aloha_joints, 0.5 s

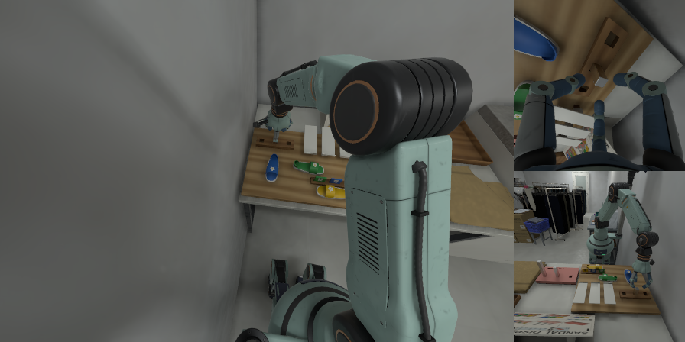R joints -21 33 83 -14 41 31, 580 201 918, 27 0 -96, 96 -2 27, 49, tips 0 -32 146, 28 16 146, -28 16 146. Torso joints 232. Base. Camera 42 218 1465, 52 7 -85, 13 -99 0
[-0.367, 0.577, 1.451, -0.237, 0.714, 0.533, 0.35, 0.000, -0.032, 0.146, 0.028, 0.016, 0.146, -0.028, 0.016, 0.146, 0.232, 0.000, 0.000, 0.000]

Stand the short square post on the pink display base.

[-0.362, 0.607, 1.449, -0.242, 0.685, 0.537, 0.19, 0.000, -0.020, 0.146, 0.018, 0.011, 0.146, -0.018, 0.011, 0.146, 0.232, 0.000, 0.000, 0.000]
